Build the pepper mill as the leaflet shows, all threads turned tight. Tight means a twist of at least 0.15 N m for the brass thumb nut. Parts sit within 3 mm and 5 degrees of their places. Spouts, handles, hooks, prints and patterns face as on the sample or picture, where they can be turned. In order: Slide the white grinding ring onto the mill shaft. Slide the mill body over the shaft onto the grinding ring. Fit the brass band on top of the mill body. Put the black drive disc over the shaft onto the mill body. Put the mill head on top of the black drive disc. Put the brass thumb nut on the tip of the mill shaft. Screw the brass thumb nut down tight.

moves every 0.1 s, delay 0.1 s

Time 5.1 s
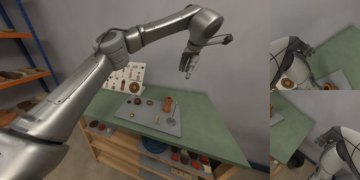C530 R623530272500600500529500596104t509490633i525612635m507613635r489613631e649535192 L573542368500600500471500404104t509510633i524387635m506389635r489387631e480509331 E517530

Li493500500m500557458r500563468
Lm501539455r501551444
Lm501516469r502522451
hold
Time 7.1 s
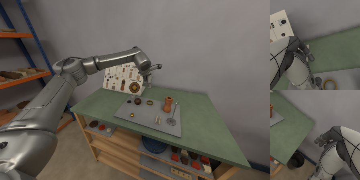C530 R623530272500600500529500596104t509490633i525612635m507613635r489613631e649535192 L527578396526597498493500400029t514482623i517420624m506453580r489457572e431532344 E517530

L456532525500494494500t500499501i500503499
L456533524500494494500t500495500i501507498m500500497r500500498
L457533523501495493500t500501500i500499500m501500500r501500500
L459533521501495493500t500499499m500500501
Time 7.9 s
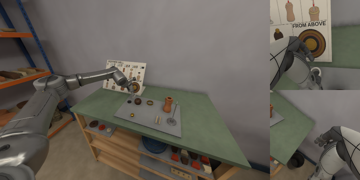C530 R624530272500600500529500596104t509490633i525612635m507613635r489613631e649536192 L498603413540592502506500400026t515479622i517420623m506453581r489457571e406550339 E517530

hold
hold
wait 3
L499498499
hold
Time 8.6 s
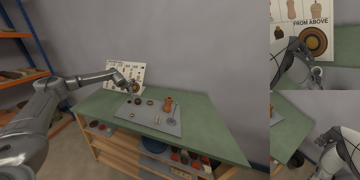C530 R624530272500600500529500596104t509490633i525612635m507613635r489613631e649536192 L498604413541591503507500400026t515478622i517420623m506453581r489457571e405551338 E517530

hold
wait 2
Rr500498500
Rr499474500
Ri501500500r499442481
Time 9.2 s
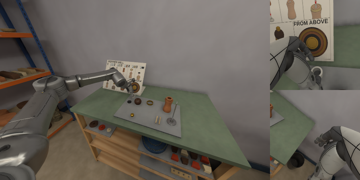C530 R624530272500600500529500596104t509490633i525612635m507613635r489611632e649535192 L498604413541591503507500400026t515478622i517420623m506453581r489457571e405551338 E517530

Rr500438454
Rr501464447
Rr502489466
hold
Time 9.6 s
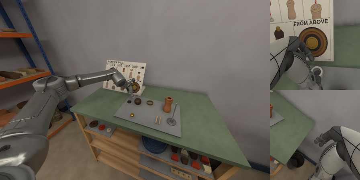C530 R624530272500600500529500596104t509490633i526612635m507613635r488544581e649536192 L498604413541591503507500400026t515478622i517420623m506453581r489457571e405551338 E517530

Rr501500493
Rt501504501i500498501m500498500 L499501499
Rt501507501i500494501m500494500 L500507499499500500500
Rt502510500i500491500m500491500 L500513500
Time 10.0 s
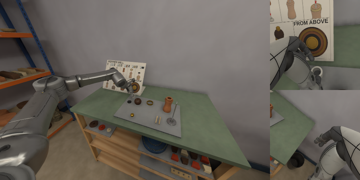C530 R624530272500600500529500596102t509492634i526611635m507611635r490544572e649536192 L498604413541591503507500400026t515478622i517420623m506453581r489457571e405551338 E517530

Rt502510500i500492499m500490500 L500515500
Rt502510500m500490500 L500514499
Rt502510500i500495499m500490500 L500508499
Rt501504500i500493500m500490500 L499503499
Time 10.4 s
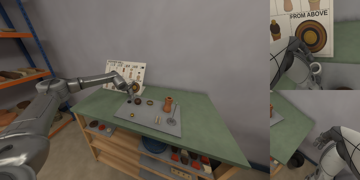C530 R624530272500600500529500596077t511506634i526600635m506598635r490544571e649535192 L498611413541591502507499400026t515478622i517420623m506453581r489457571e406553339 E517530

Rt501504500m500495500
Rt500503500i500494500m500496500 Lt500498500i500502500
Rt500501500i500499500m500499500 Lt501495500i501505500
Rt500506500i500497500m500496500r500500499 Li501508500
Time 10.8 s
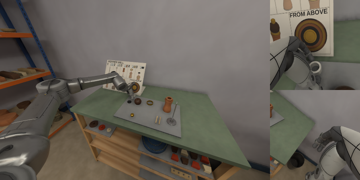C530 R624530272500600500529500596064t512511634i526592635m506591635r490544571e649536192 L498611413541591502507499400024t515477622i517421623m506453581r489457571e406554339 E517530

Rt500499500i500499500m501500500r499500500 Lt501496500i501504500
Rt500504500i500497500m500498500 Lt500496500i500504500
Rt500499500i500499500m500501500r500500501 Lt501496500i500503500
Lt499500500i500501500
Lt500498500i500503499m500500499r500500499
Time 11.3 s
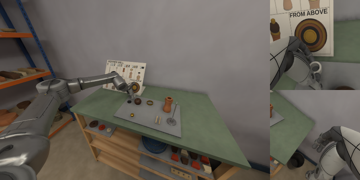C530 R624530272500600500529500596061t512513634i526590635m507590635r489544572e649536192 L498611413541591502507499400017t516473622i518427624m506453580r489457571e406554339 E517530

Lt500495499i501506498m500500496r500500497
Lt500493498i501507497
Lt500493498m500500497r500500497
Lt500492498i501508498m501500497r500500497
Lt500492498m501500497r500500497
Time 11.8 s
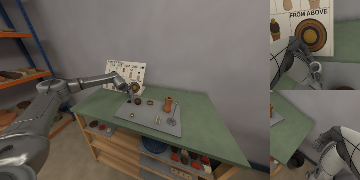C530 R624530272500600500529500596061t512513634i526590635m507590635r489544572e649536192 L498611413541591502507499400015t516472622i518428623m506453576r489457568e406554339 E517530

Lt500492498m500500497r500500497
Lt500492499m500500497r500499497
Lt500492498m500500497r500499497
L499496499t500492498m500500497r500499497
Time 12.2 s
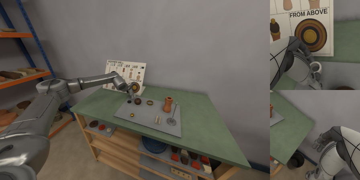C530 R624530272500600500529500596061t512513634i526590635m507590635r489544572e649536192 L498611413541591502507499400015t516471622i518428623m507453572r489456564e406554339 E517530

L500486498t500492498m500500497
L502474496t500492498m500499498r500499498
L510464488500502500500t500492498m500499498
L518460478500504500500t500492498m500499499r500498499
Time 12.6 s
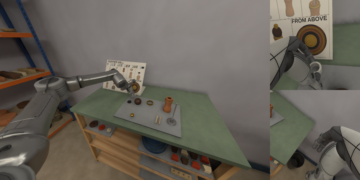C530 R624530272500600500529500596061t512513634i526590635m507590635r489544572e649535192 L499604412541591502507499400015t516471622i518428624m507452569r489455561e406552338 E517530

L527466468500505500500t500492498
L532475462500506500500t500492498
L535480459500507500500t500492498
L535480459500507500500t500492498
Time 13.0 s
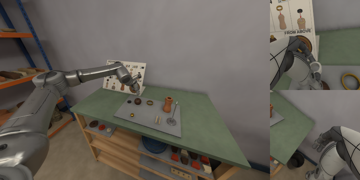C530 R624530272500600500529500596061t512513634i526590635m507590635r489544572e649535192 L510592399541591500499500400015t516471622i518428624m507452568r489453560e408545339 E517530

L536480459500507500500t500492498
L536480458500507500500t500492498
L535480458499507500500t500492498
L535480459499507500500t500492498
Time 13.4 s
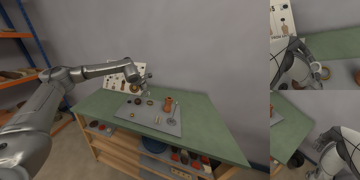C530 R624530272500600500529500596061t512513634i526590635m507590635r489544572e649535192 L525584382540591496490501401015t516471622i518428624m507452568r489453560e415540341 E517530

L535480459500507500500t500492498
L535480459500507500500t500492498
L534480459500507500500t500492498
L535480458500507500500t500493498
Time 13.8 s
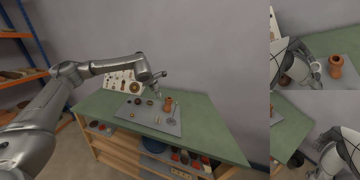C530 R623530272500600500529500596061t512513634i526590635m507590635r489544572e649535192 L540576365540592492480500402015t516471622i518428624m507452568r489453560e426535344 E517530

L535481459500506499500t499493498
L533483461499506499500t499493498
L526489468499506500500t499492499
L518495477500504500500t499492499
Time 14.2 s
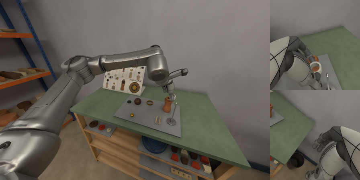C530 R623530272500600500529500596061t512513634i526590635m507590635r489544572e649535192 L554569349539591489472500404015t516471622i518428624m507452568r489453560e439530345 E517530

L508499488t499492498
L502500496500501499500t499492498
Lt499492498
L498499500t499493498
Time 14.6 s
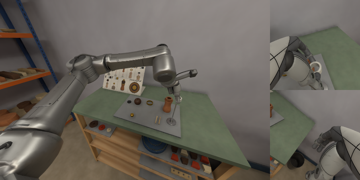C530 R623530272500600500529500596061t512513634i526590635m507590635r489544572e649535192 L558569345539591488469500405015t516471622i518428624m507452568r489453560e445529345 E517530

Lt499493498
Lt499492498
R498498498 Lt499492498
L498499499t499493498
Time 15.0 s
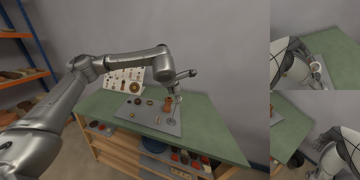C530 R623530272500600500529500596061t512513634i526590635m507590635r489544572e649535192 L558569345539591487469500405015t516471622i518428624m507452568r489453560e444529345 E517530

Lt499493498
R498499499 Lt499493498
Lt499492498
Lt499492498
L498503500t499493498
L498510501t499493499
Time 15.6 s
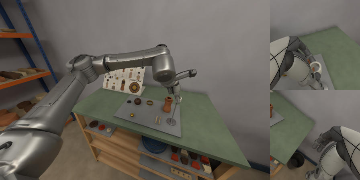C530 R623530272500600500529500596061t512513634i526590635m507590635r489544572e649535192 L557569345539591487469500405015t516471622i518428624m507452568r489453560e444529345 E517530

L498521501t499493499
L498531500t499492498e501514503
L499538500t499492498
L499540499t499492498
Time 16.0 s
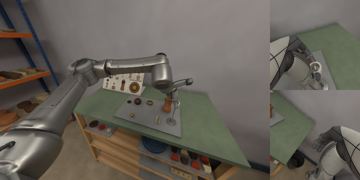C530 R623530272500600500529500596061t512513634i526590635m507590635r489544572e649535192 L557579345539591487469500405015t516472622i518428624m507452568r489453560e444533346 E517530

L498542499t499492498
L498542499t499492498
L499539499t499492498
L499535499t499492498
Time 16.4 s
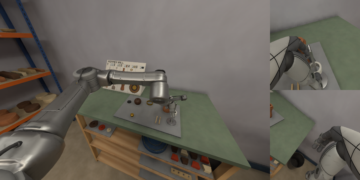C530 R623530272500600500529500596061t512513634i526590635m507590635r489544572e649535192 L557596345539591487469500405015t516472622i518428624m507452568r489453560e444542347 E517530

L499527499t499492498
L499518499t499492498
L499512499t499492498
L499509500t499492498
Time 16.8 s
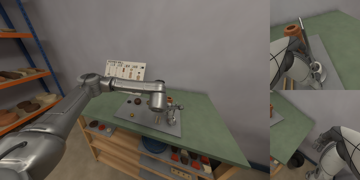C530 R623530272500600500529500596061t512513634i526590635m507590635r489544572e649535192 L557607345539591487469500405015t516472622i518428624m507452568r489453560e445550348 E517530

L498507500t499492498
Lt499492498
Lt499492498
Lt499492498
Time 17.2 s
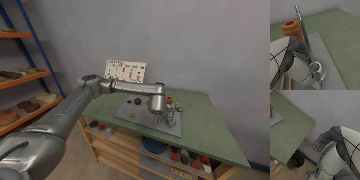C530 R623530272500600500529500596061t512513634i526590635m507590635r489544572e649535192 L557609345539591487469500405015t516471622i518428624m507452568r489453560e445552348 E517530

Lt499492498
Lt499492498
R500500501500500501500 Lt499492498
R503503505501501502500 Lt499492498
R507506510502502504500e504511506 Lt499492498
R510509514502503505500e506515511 Lt499492498
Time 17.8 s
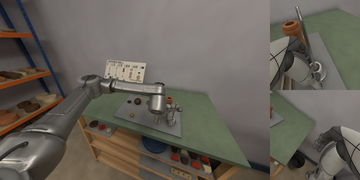C530 R624531274498600501530500595061t512513634i526590635m507590635r489544572e649536192 L557609345539591487469500405015t516471622i518428624m507452568r489453560e445551348 E517530

R511512520503503506500e507519514 Lt499492498
R511516526503502507500e507520517 Lt499492498
R509519532503502508500e508524523 Lt499492498
R506521538502501508500e508525531 Lt499492498
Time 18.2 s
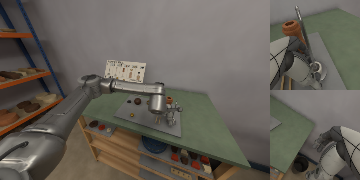C530 R629537283488599504533500594061t512513634i526590635m507590635r489544572e652543197 L557609345539591488469500405015t516471622i518428624m507452568r489453560e445552348 E517530

R501523545502500508500e507524535 Lt498492498
R495524551502499507500e505522540 Lt498492498
R487524556501498505500 L499499499t498492498
R479524560500497504500 Lt498492498
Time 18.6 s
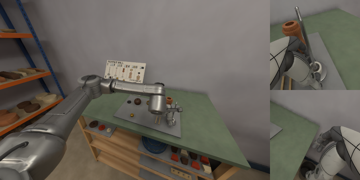C530 R629547302477597506532502595061t512513634i526590635m507590635r489544572e654551211 L557610345539591488469500405015t516472622i518428624m507452568r489453560e445551348 E517530

R471522562500497502500e496508557 Lt498492498e502501500
R464520561500496499500e493503558 Lt498492498e502501500
R459517558500495497500e489496557 Lt498492498e502501500
R456514554500494495500e486490554 Lt498492498e502501500
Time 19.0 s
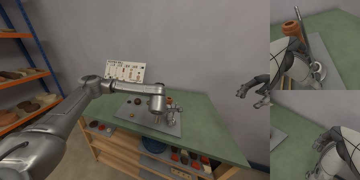C530 R617556327476597502527505596061t512513634i526590635m507590635r489544572e653554233 L557610345539591487469500405015t516472622i518428624m507452568r489453560e445552347 E517530

R454512549500494493500e483487552 Lt498492498
R456510543501495492500e481481547 Lt498492498
R459508537501495491500e481480540 Lt498492498
R464506530502496491500e481479534 Lt498492498
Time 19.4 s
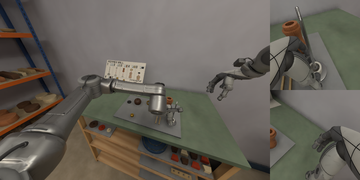C530 R600561347485599499519504598061t512513634i526590635m507590635r489544572e647548254 L557610345539591487469500405015t516472622i518428624m507452568r489453560e446551347 E517530

R469503524502496491500e482481529 Lt498492498
R475502518502497493500e485484522 Lt498492498i502508497
R482501513501498494500e487488518 Lt498492498
R488500508501499496500e491492512 Lt498492498
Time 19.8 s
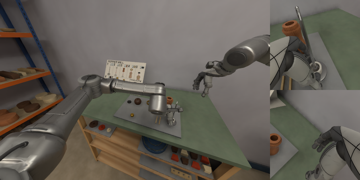C530 R589563357497600499515501599061t512513634i526590635m507590635r489544572e640540266 L557610345539591487469500405015t516472622i518428623m507452568r489453560e446551347 E517530

R493499504 Lt498492498
Lt498492498
Lt498492498
Lt498492498
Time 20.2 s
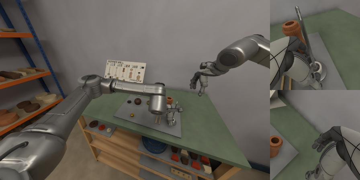C530 R587563359500600500514500599061t512513634i526590635m507590635r489544572e638537269 L557610345539591487469500405015t516472622i519428623m507452568r489453560e446551347 E517530

Lt498492498
Lt499496499i500504498
Lt500499500i500501500
Lt500501500i500499500
hold
